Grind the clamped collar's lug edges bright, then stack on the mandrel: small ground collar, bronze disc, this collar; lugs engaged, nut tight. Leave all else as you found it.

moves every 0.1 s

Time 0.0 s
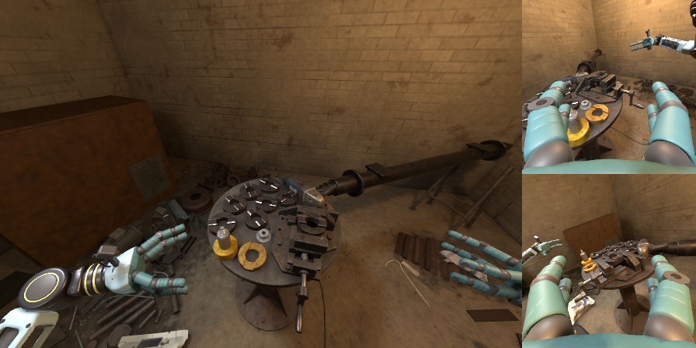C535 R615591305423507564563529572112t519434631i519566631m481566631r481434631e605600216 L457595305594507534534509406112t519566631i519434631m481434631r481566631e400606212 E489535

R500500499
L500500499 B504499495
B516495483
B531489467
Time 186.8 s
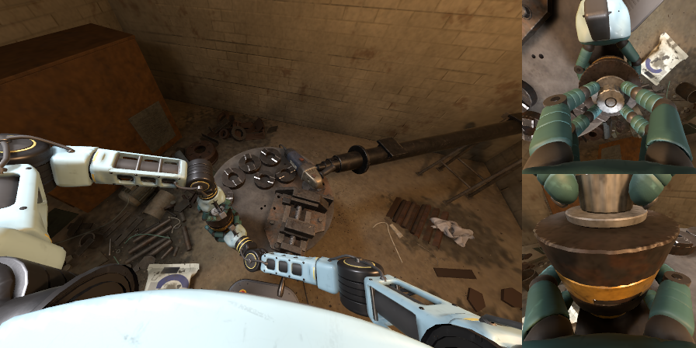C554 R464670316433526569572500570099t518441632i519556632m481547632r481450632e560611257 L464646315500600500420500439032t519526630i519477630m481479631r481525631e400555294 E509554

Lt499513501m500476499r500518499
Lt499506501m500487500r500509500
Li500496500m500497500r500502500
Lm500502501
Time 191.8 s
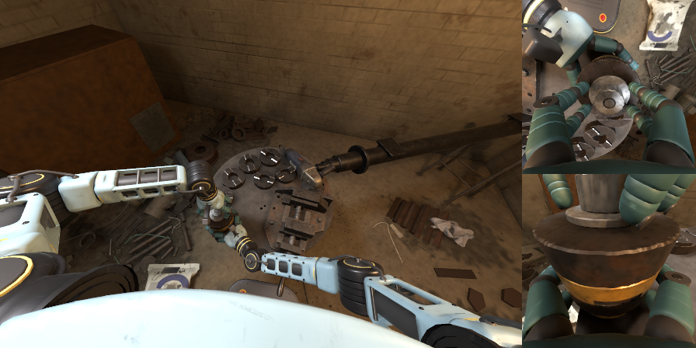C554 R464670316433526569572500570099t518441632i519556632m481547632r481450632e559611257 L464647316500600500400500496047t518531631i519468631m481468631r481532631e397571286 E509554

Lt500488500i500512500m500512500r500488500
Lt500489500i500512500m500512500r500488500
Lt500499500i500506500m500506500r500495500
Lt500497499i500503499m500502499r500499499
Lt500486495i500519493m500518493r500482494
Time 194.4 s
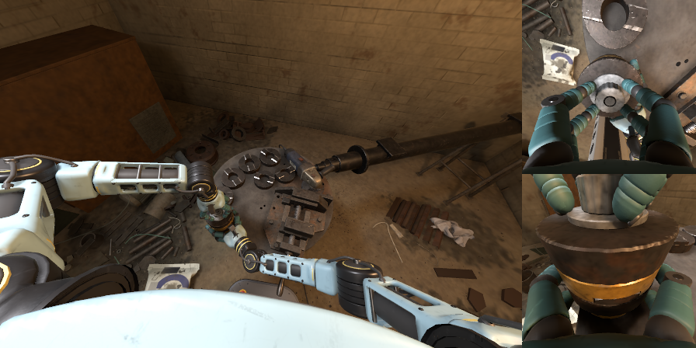C554 R464670316435526571574500568099t518442632i519557632m481548632r481451632e558611257 L464648315500600500597500525033t523524631i519475632m481479631r481524631e398564290 E509554

hold
Ri500459500r500549490
hold
hold
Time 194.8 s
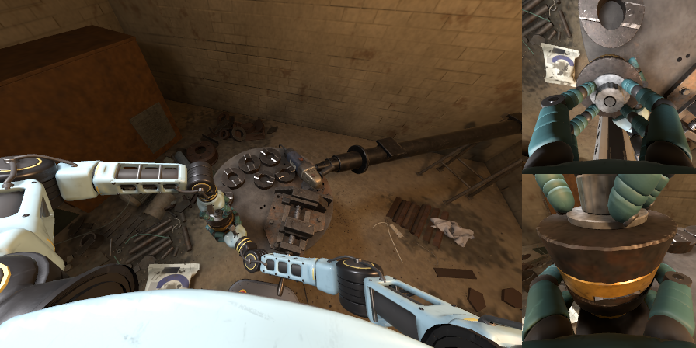C554 R464670316434526570573500569099t518442632i519557632m481548632r481451632e559611258 L464648315500600500598500522033t523524631i519475632m481478631r481524631e398564291 E509554

Rm500452490
hold
hold
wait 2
L500500505501509500500
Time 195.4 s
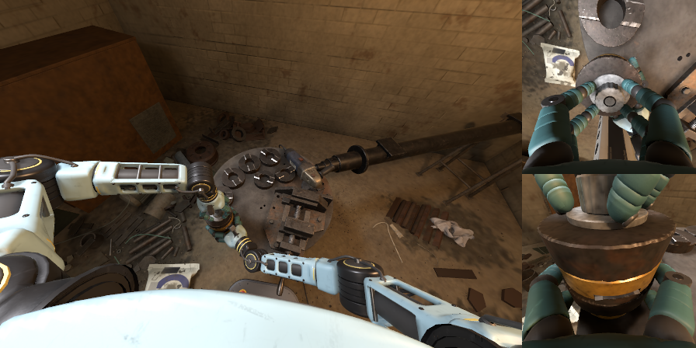C554 R464670316433526570572500569099t518442632i519557632m481547632r481451632e559611258 L464648315500600500598500521033t523524631i519475632m481478631r481524631e398564291 E509554

L500500505501519500500e501495503
L500500505501527500500
L500500505501528500500
L500500504501522500500
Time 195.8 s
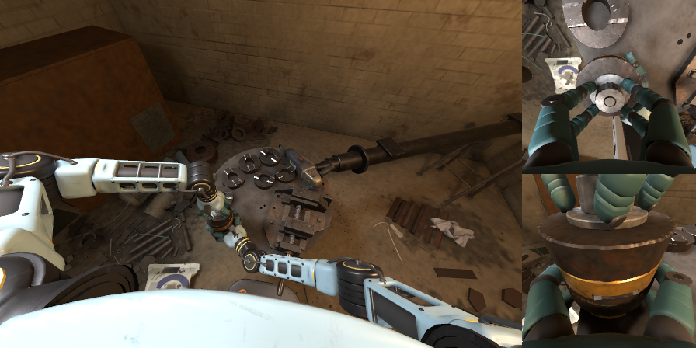C554 R464670316435526572574500567099t518442632i519557632m481547632r481451632e558611257 L463647315500600500600500496032t523524631i519475632m481478631r481525631e398563292 E509554

hold
hold
hold
hold
L500500504501511500500
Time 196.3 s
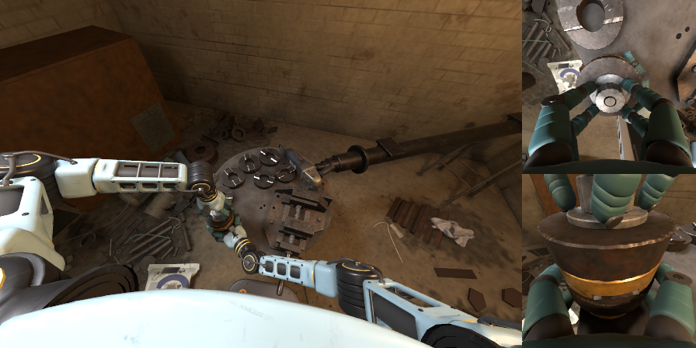C554 R464670316436526573575500566099t518442632i519557632m481547632r481451632e558611257 L463647315500600500600500492032t524524631i519476632m481479631r481525631e398562292 E509554

L500500504501515500500
L500500504501515500500
hold
hold
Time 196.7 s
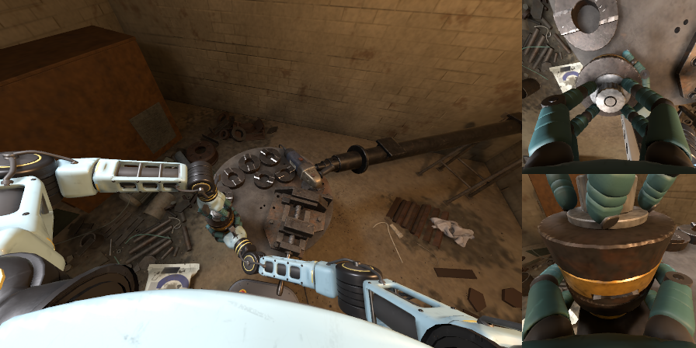C554 R464670316437526573576500565099t518443632i519557632m481548632r481451632e558612256 L464647315499600500599501484031t524523630i519476632m481479631r481525632e398562292 E509554

hold
Rt500519503i500469502m500463496r500538496 Lt494472488m500538478
Rt500506502i500490502m500487501r500513501 L499500504t495480492i500531486m500528487r500469486
Rt500499500i500501500m500501500r500499500 Lt495496499i500508497m500505498r500491497
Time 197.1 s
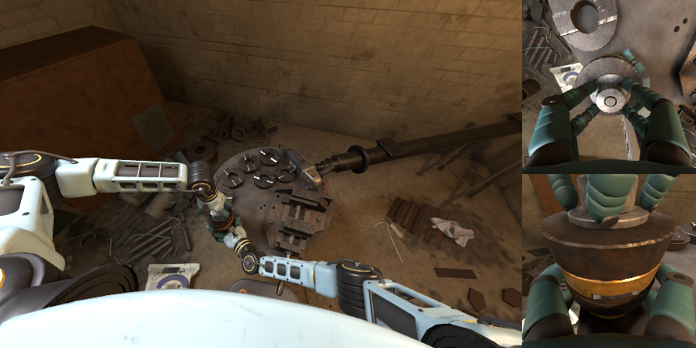C554 R464670316436526573575500566102t519442633i519559631m481549632r481451632e558612256 L464647315499600500599500483032t524524630i519476631m481479631r481525632e398562292 E509554

Rt500497500i500502500m500503500r500497500 Lt495510501i500490500m500487500r500509500
Rt500497500i500503501m500504500r500495500 Lt495513501i500487500m500484500r500511500
Rt500496499i500504501m500515499r500484499 L500500502501503500500t497514500i500486500m500483500r500511499
Rt500496499i500503501m500515499r500486499 Lt498506500i500493500m500492500r500510500
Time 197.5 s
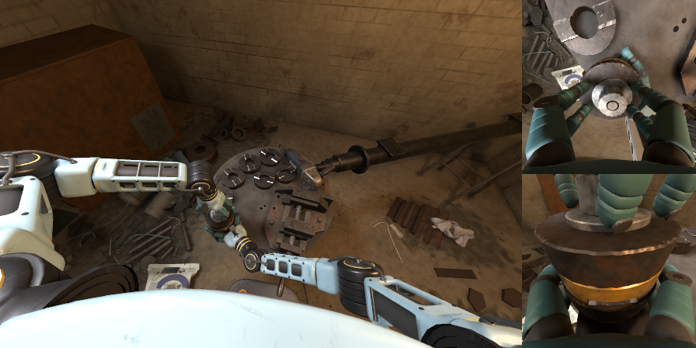C554 R464670316433526570572500569112t518436632i519566631m481559632r481440632e559611257 L464648316500600500598500479056t519537631i519465631m481464631r481535631e398562291 E509554

Rt500496499i500502501m500510499 Lt499501500m500498500r500507499
Rt500496499 L501499498t500498500r500501500
Rt500499500 Lr500498500
hold
Rt500502501 Lr500498500
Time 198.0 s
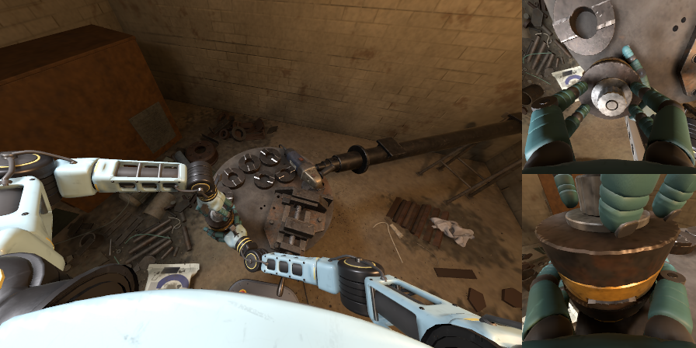C554 R464670316433526569572500570112t518433631i519568631m481566631r481434631e559611257 L464647316500600501598500478056t519536631i519464631m481464631r481537631e398562291 E509554

Rt500501500i500497500
hold
R501499498i500497500 L501498499
R506497493500497500500 L501494499
R513495486500494500500 L501488499
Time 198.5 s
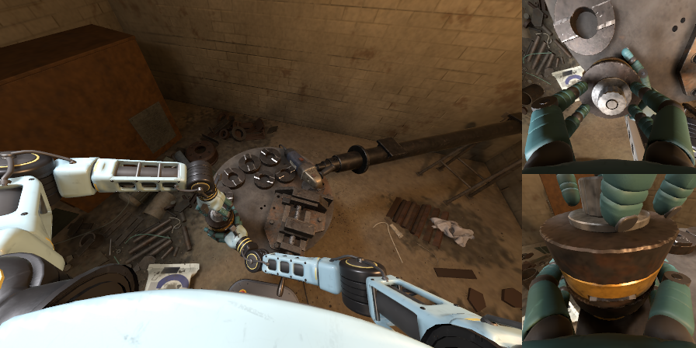C554 R465670314431526568570500571112t518434631i519566631m481566631r481434631e561611257 L464647316500600501598500478056t519536631i519464631m481464631r481537631e398562291 E509554

R523492477500494500500 L501480499
R530488470 L501473499
R534482464i500501500e550498488 L501464499
R536476461 L501456498
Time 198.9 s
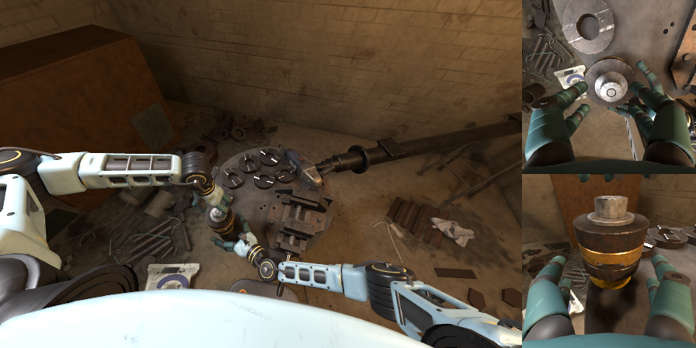C554 R474665304429527565567500574112t518434631i519566631m481566631r481434631e575611255 L464637316500600501598500478056t519536631i519464631m481464631r481537631e396559290 E509554

R538468460 L501448499
R536464463 L500446499
R526472474 L500460499
R513484486 L500478499
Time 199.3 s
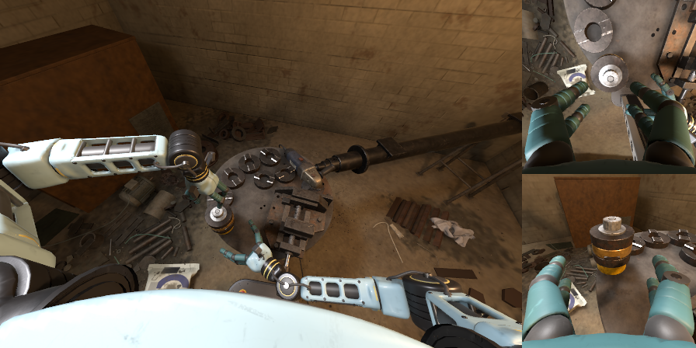C554 R485655294429527565567500574112t518434631i519566631m481566631r481434631e592607250 L463621316500600501598500478056t519536631i519464631m481464631r481537631e393554288 E509554

hold
L500499500
hold
hold
hold
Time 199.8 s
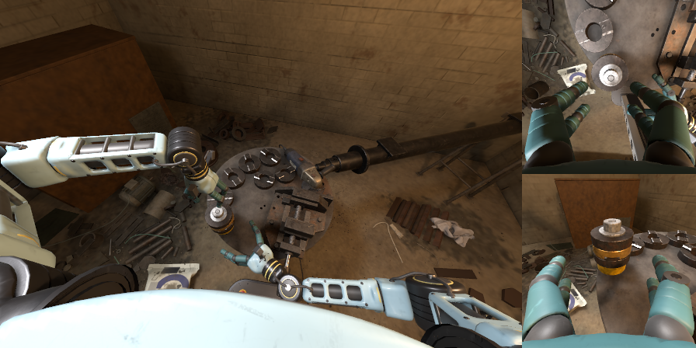C554 R486654293429526565567500574112t518434631i519566631m481566631r481434631e594607249 L463620316500600501598500478056t519536631i519464631m481464631r481537631e393553288 E509554

hold
R501500499
hold
hold
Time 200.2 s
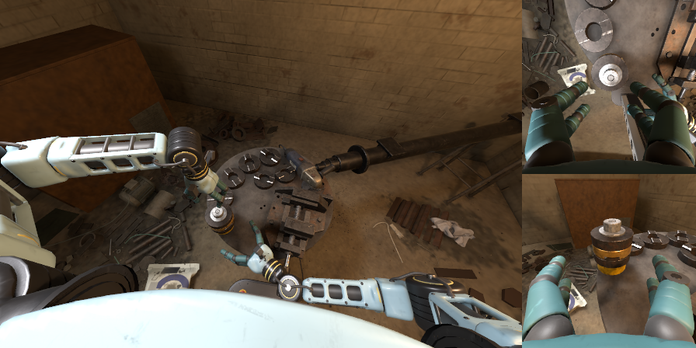C554 R486654293429526565567500574112t518434631i519566631m481566631r481434631e594607249 L463620316500600501598500478056t519536631i519464631m481464631r481537631e393553288 E509554

hold
R501499499
hold
hold
